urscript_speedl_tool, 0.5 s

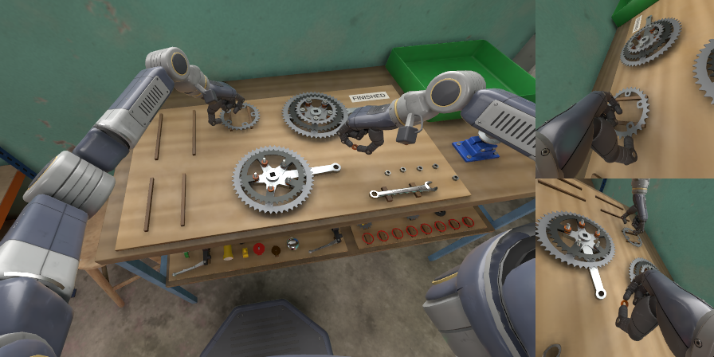R 215 469 407, 0 100 0, -80 0 60, 4, tips 18 32 107, 19 58 108, 6 44 67, -10 41 59, -21 41 53. L -119 507 555, 0 100 0, -73 0 -69, 29, tips 16 -16 107, 16 -77 107, 6 -44 74, -9 -40 66, -21 -39 59. Base. Camera 537, 0 83 56, 100 0 0

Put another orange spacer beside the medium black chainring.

speedl(in_tool([0.153, 0.159, 0.001, 0.00, 0.00, 0.00]), a=5) # right
rq_move(254) # right
set_thumb([0.000, 0.000, 0.000]) # right
set_index([0.000, 0.000, 0.000]) # right
set_middle([0.000, 0.000, 0.000]) # right
set_ring([0.000, 0.000, 0.000]) # right
set_little([0.000, 0.000, 0.000]) # right
speedl(in_tool([0.000, 0.000, 0.000, 0.00, 0.00, 0.00]), a=5) # left
rq_move(179) # left
set_thumb([0.000, 0.000, 0.000]) # left
set_index([0.000, 0.000, 0.000]) # left
set_middle([0.000, 0.000, 0.000]) # left
set_ring([0.000, 0.000, 0.000]) # left
set_little([0.000, 0.000, 0.000]) # left
set_base([0.000, 0.000, 0.000])
